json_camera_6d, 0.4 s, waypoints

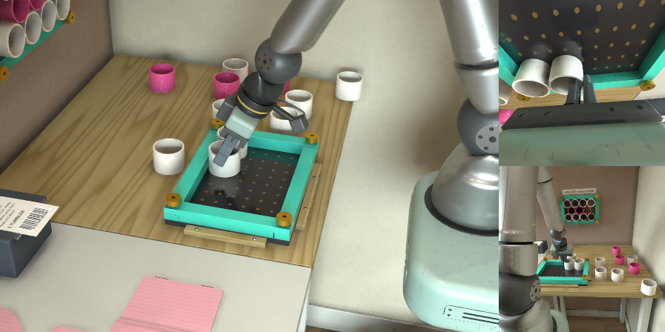R -50 -16 1273, -44 70 56, -23 51 -83, 5. Camera 747, 3 -83 -55
{"arm": {"position": [-0.050, -0.016, 1.273], "rotation": [0.869, 0.492, 0.061, -0.233, 0.514, -0.825], "gripper": 0.005}}

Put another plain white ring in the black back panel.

{"arm": {"position": [-0.050, -0.017, 1.273], "rotation": [0.868, 0.492, 0.061, -0.233, 0.514, -0.825], "gripper": 0.016}}
